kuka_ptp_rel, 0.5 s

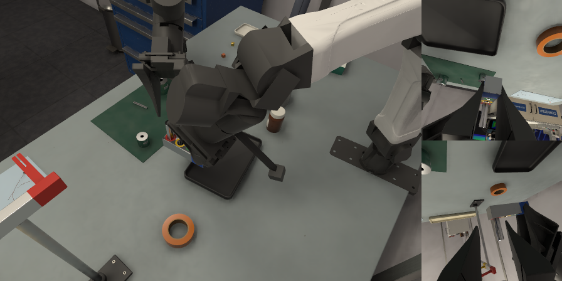R joints 43 -32 137 21 100 13, 297 -107 146, 70 42 -58, -46 88 8, 42. L joints 41 15 91 50 64 -44, 337 -4 120, -1 -57 -82, 100 -2 0, 24. Camera 582 162 559, -52 -32 -80, -54 84 2

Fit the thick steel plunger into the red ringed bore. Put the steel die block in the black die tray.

R: PTP_REL {A1 -20.42, A2 -15.88, A3 6.98, A4 7.31, A5 -18.82, A6 6.81}
R: GRIP(50.4)
L: PTP_REL {A1 4.72, A2 -6.97, A3 9.56, A4 -8.44, A5 8.09, A6 16.03}
L: GRIP(13.7)
